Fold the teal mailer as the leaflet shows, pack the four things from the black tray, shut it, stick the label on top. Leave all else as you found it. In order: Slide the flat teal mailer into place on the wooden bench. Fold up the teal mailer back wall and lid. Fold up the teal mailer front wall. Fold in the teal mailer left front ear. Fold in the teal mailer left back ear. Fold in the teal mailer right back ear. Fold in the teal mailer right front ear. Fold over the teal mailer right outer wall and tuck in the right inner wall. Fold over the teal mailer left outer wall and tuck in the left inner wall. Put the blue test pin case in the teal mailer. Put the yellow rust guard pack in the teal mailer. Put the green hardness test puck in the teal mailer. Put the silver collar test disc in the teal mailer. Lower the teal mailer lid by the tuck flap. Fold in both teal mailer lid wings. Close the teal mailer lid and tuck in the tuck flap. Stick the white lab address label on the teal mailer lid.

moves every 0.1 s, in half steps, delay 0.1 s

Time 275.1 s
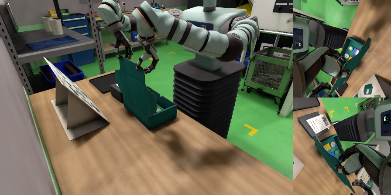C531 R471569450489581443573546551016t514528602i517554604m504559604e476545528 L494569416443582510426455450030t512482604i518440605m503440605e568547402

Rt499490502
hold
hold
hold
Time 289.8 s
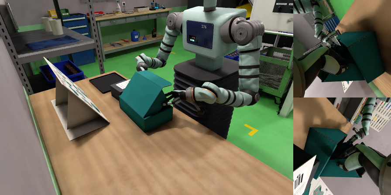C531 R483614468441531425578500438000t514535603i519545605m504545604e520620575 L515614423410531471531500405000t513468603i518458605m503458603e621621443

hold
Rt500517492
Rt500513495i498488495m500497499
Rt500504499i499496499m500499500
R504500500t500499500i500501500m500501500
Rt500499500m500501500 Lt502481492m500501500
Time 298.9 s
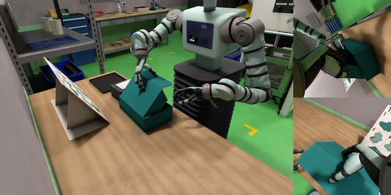C531 R500596444553584486432531433081t513492604i518587605m503587605e485585533 L532610422411536473530503405030t513482604i517439605m503440605e636618445

L463492449544500460500
L452498456548500453500
Rt500501500 L450498458550498451500
L450498458550498453500
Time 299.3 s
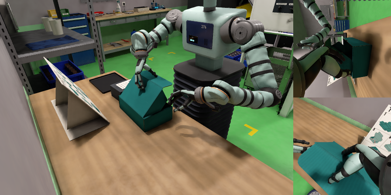C531 R500596444553584486432532433081t512492604i518587605m503587605e485585533 L524610411428569492535525410030t513482604i517439605m503440605e628607420

L450500456550498453500e406444438
Rt501501500 L448502459548498453500
L440504461540498454500
L429506468526498455500
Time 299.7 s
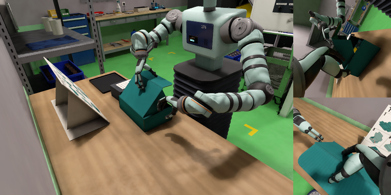C531 R500596444553584486432532433081t513492604i518587605m503587605e485585533 L513612402458588523548543423030t513482604i517439605m503440605e608594406

L409512488500500458500
L393520512477502464500
Rt500501500 L399524538472502477500
L417526556477500486500
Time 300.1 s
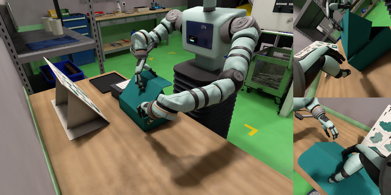C531 R500596444553584486432532433081t513492604i518587605m504587605e485585533 L492617401485597522558526423030t513482604i517439605m503439605e577579406

Rt500503500 L440530566
Rt500504500 L460528568494500499500
L485518554
Rt499502500 L503508534498500502500
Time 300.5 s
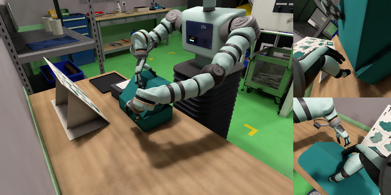C531 R500596444553584486432532433079t514495603i518587605m503587605e485585533 L480623414491599514559517421030t513482604i517439605m503439605e563577415

L508504517
L505500506
hold
Rm500499500
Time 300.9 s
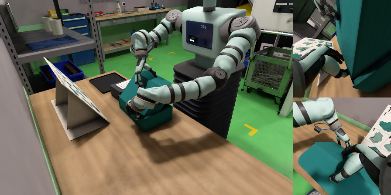C531 R500596444553584486432532433079t513496603i518587605m503587605e485585533 L481624416490599514559517421030t513482604i517439605m503439605e566581415

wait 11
Rm500499500
Rt499501500
hold
hold
Rm500498501
hold
hold
hold
hold
hold
hold
hold
Rm499498500
hold
hold
hold
R502502504491500509500t500511502i500494500m500495500
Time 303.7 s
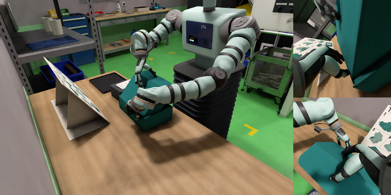C531 R500596444553584486432531433078t513496603i518587605m503587605e485585533 L481624416490598514559517421030t513482604i517439605m503439605e566580415

R504506504483500516500t500515502i500489501m500489500
R504508504482500520500t500514501i500488500m500488500
R504510504482500520500t500501500i500490500m500501500
R504512504480502520500t499497500i500495500m501500500
